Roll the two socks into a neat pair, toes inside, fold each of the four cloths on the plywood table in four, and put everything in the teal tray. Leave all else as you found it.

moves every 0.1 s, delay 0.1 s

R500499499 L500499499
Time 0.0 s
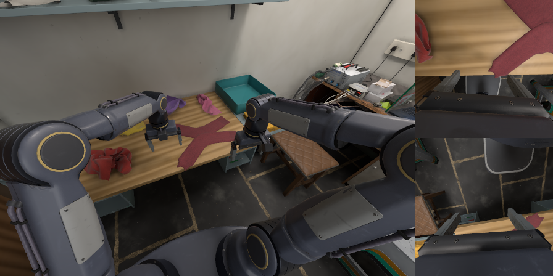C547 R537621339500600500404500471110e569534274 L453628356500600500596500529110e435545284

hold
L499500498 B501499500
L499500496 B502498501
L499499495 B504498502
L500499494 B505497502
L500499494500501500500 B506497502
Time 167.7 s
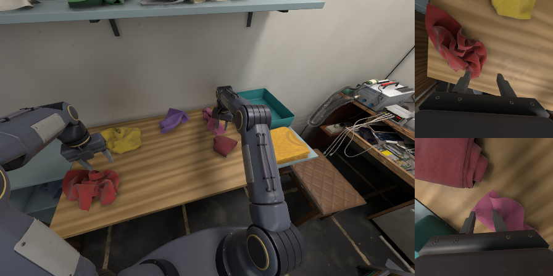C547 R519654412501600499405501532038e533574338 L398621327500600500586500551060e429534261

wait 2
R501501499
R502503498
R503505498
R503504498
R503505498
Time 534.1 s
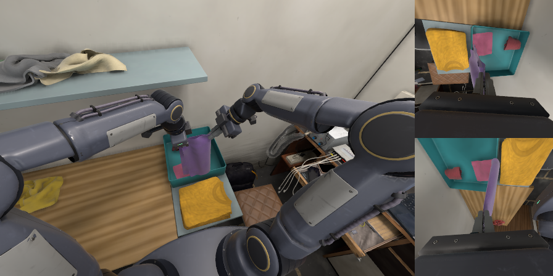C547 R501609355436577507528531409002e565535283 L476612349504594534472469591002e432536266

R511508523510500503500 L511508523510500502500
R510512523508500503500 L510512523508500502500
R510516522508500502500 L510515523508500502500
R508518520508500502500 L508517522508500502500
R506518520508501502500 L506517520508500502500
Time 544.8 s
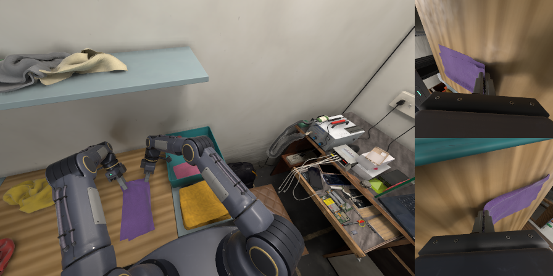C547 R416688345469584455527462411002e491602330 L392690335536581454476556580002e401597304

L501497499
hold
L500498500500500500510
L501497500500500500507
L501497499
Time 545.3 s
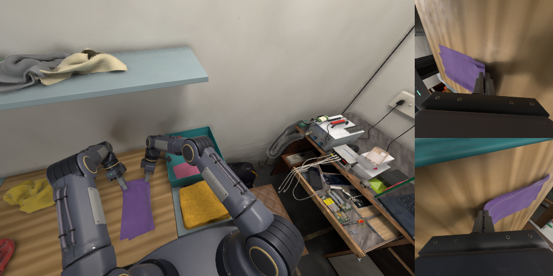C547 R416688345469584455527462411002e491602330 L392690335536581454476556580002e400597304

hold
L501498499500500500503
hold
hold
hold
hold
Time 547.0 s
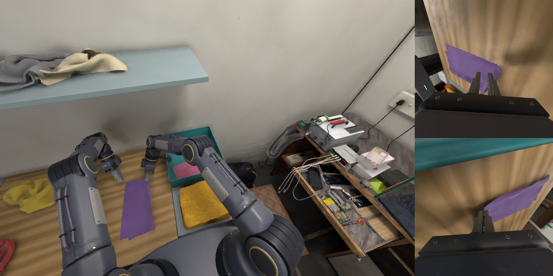C547 R416688345470584455527462411002e491602330 L387679340535582455476554580013e401596304

L504477489506501503500
L504481487507501503500e499463482
L505487485507501504500e499467481
L507493481506501505500
L510498477506501506497
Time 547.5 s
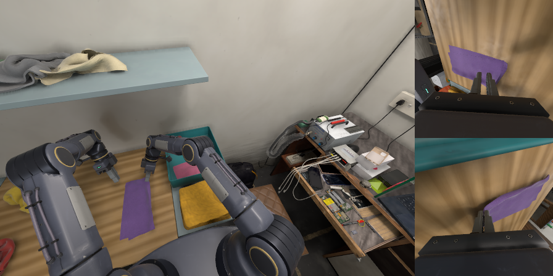C547 R416688345470584455527462411002e491602331 L389669335529589465474543587010e401575296

L513501471506501507500
L517504466506501507500
L520505463506501506500
L522506459507501506493
L522507459506502507500
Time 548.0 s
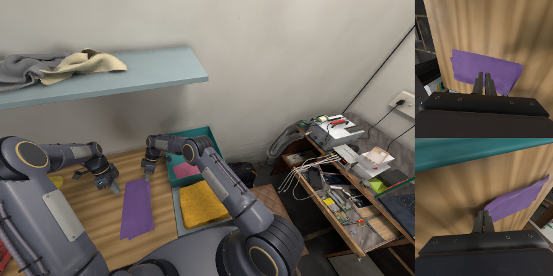C547 R416688345470584455527462411002e491602331 L397671317517596476471528592000e407554281

L522508460506502507500
L521509463506501506500
L519510466506501506500
L518513469
L516515473
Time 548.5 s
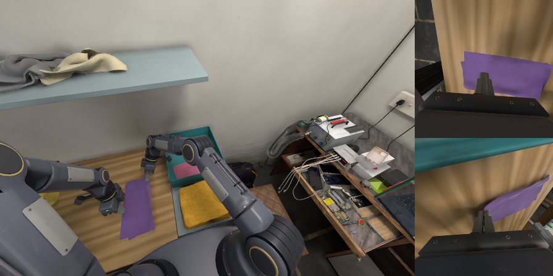C547 R416688345470584455527462411002e491602331 L408676298505599487471514595000e413546275

L514519475
L514523476
L514526478
L512525481
L508516487
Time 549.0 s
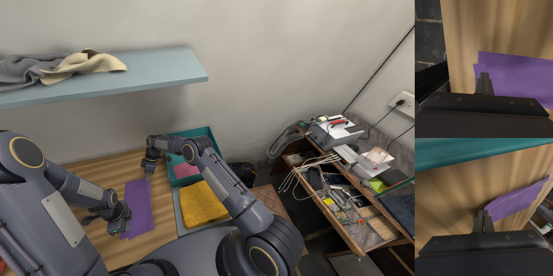C547 R416688345470584455527463411002e491602331 L415688286504599487471514595000e413553285

hold
hold
L501499500
hold
hold
L502500500
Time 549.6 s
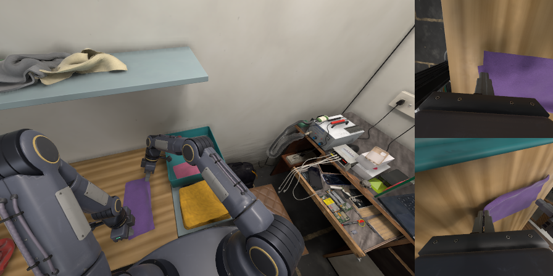C547 R416688345470584455527463411002e491602331 L416691284505599486471514595000e413554287

L503500500
hold
hold
hold
L501502499
L501504500
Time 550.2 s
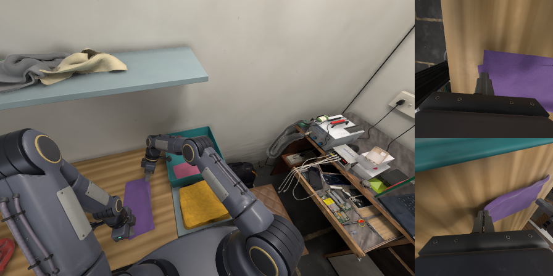C547 R416688345470584455527463411002e491602331 L417691284505599487471514595000e414555287

L501506500
L501505500
L501503499
hold
hold
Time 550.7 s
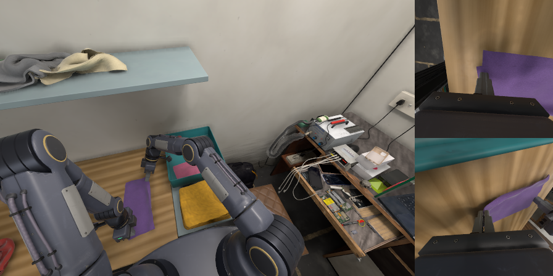C547 R416688345470584455527463411002e491602331 L417694284505599486471514595000e413557289

hold
hold
L501500499
hold
L501500499
L501500500
L501501500
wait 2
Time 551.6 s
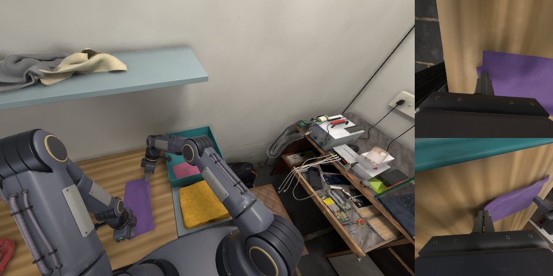C547 R416688345470584455527463411002e491602331 L417694284505599486471514595000e413558290

L501499499
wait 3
L501500499
hold
L501500499
L501500499
hold
L501500500
L501500500
hold
hold
L501500499
hold
L501500499
hold
hold
L501501499
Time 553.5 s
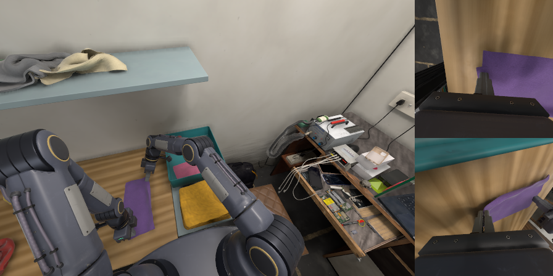C547 R416688345469584455527463411002e491602331 L417695284504599487471514595000e413558291

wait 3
L499500499
L497500499500502500500
L494500500500503500500
L493500500500503501500
L493501500500503501500
L494500500500503500500
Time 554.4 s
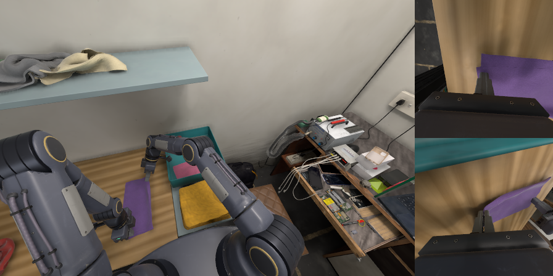C547 R416688345470584455527463411002e491602331 L414695284503599486475514596000e412558290

L493500500500503500500
L493500500501504500500
L493500500501503501500
L493500500500503501500
L493500500500503500500
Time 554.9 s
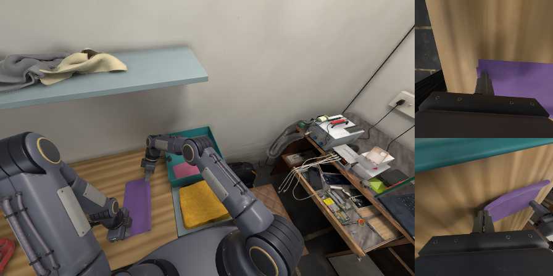C547 R416688345470584455527463411002e491602331 L411695284503599487480513597000e410558289

L493500500500503500500
L495500500500503500500
hold
hold
hold
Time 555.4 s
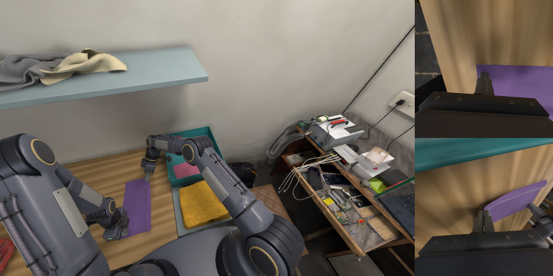C547 R416688345470584455527463411002e491602331 L408695284503599486485514598000e408559287

hold
L501493499499499500500
L501485499498498500500
L501481500498497499500
L500482500498497499510
R501498499500501502500 L498482504497497498506
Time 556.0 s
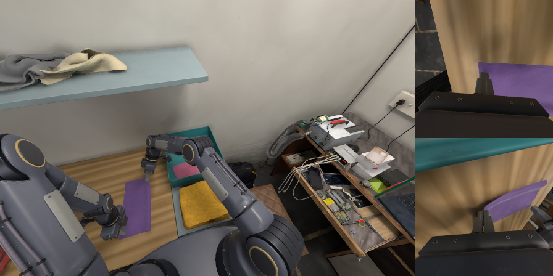C547 R416688345470584455527462411002e491602331 L407688284504599484481517597000e408553281

R501497498500501504500 L496482509496497496508
R501495497500501505500 L490482516496496496500
R501493496500502505500 L485483522496496496509
R501491496499502505500 L482483529496496496500
R501491495499502504500 L481484532496497496503
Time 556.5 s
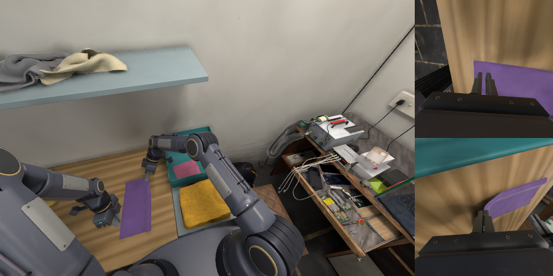C547 R416686344463582456527464411002e494598333 L402680292512597478477524594008e406551276

R500491494499501504500 L480485535496497496500
R500491495500501505500 L481487535496496496503
R501492495500502505500 L485491534497496496500
R501492495500502505500 L487494533497496496500
R501493495500502505500 L490497529497498496500
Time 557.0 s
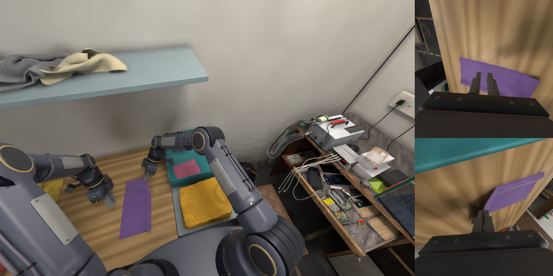C547 R416681342454578457527466410002e499593334 L392674311521594472473533591014e402557281

R501494495500501505500 L492499527499499497505
R501494496500501505500 L494500526499499497500
R501494496500502505500 L494500525499499497500
R500494496500502505500e506496502 L494500526499499497500
R500495495501502506500 L494501526500499498505
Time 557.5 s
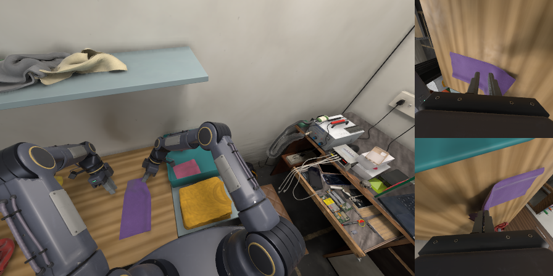C547 R416678339446573458528469409002e505589336 L387674327528591470473538589019e399570291

R501495495501501506500 L495502525500499498500
R501495496500502505500 L495502526499499497500
R501495496500502505500 L496503525499499497500
R501496496500501505500 L496503522499499497500
L499501514
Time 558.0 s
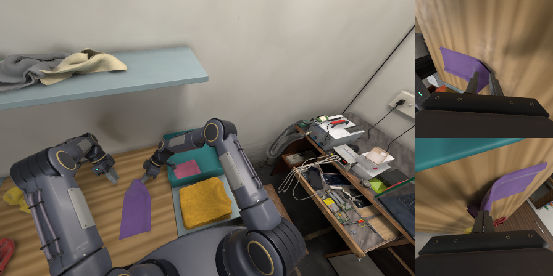C547 R416676337438568460528472408002e511589339 L384675340534589469474541587024e398585298

R501498499 L500500505500499500503
hold
hold
hold
L501499499500500500503
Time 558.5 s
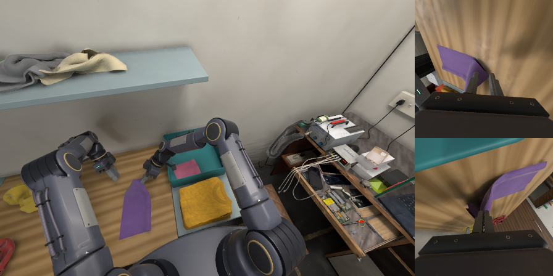C547 R416676337437567460528472408002e511589339 L383676342534589469473541587027e398586299

hold
hold
hold
hold
L502499498
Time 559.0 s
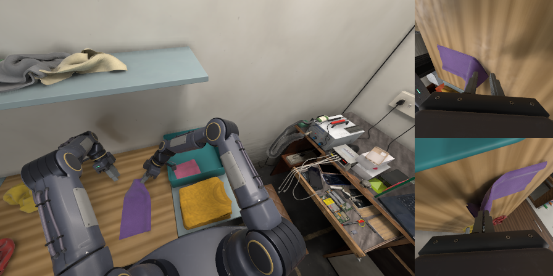C547 R416676337437567460528472408002e511589339 L383676342534589469473541587027e398587299

hold
hold
hold
hold
R501501501500499497500
R501504503500498493500
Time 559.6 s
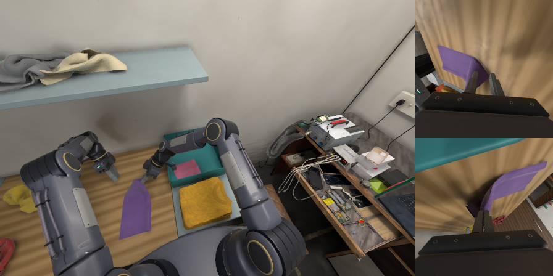C547 R416676337437567460528472408002e511589339 L383676341534589469473541587027e398586299

R501505504500497491500
R502505504500497490500
R502505504500497490500
R502506504500497491500
R502506504499498492500
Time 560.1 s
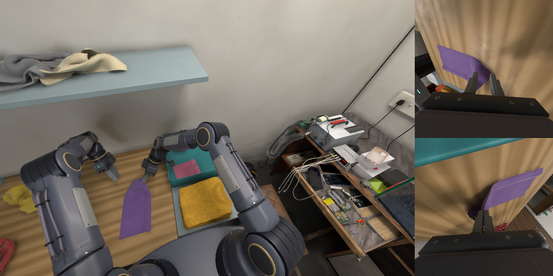C547 R416679340451576457528467410002e502589335 L383676341534589469473541587027e398586299

R502506505499498493500
R502507504499498494500
R502508504499498494500
R502508504499498494500
R502508504499498494500
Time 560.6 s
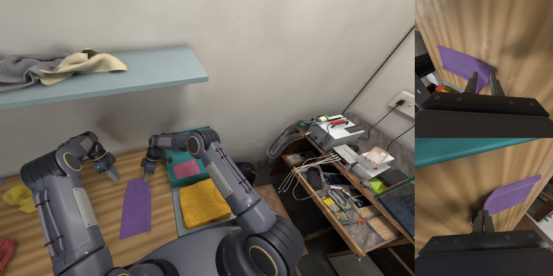C547 R416683342463581454527462411002e495595332 L383676341534589469473541587027e398586299

R502504502499498496500
R501501500
hold
hold
hold
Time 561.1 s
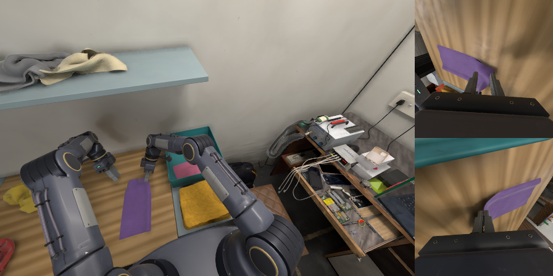C547 R416685344469582452527460413002e491601331 L384676341534589469473541587027e398586299

hold
L512503505498499497500
L523508510496498494500
L527511512495497493500
L525510510495497493500
L521509506495497494500
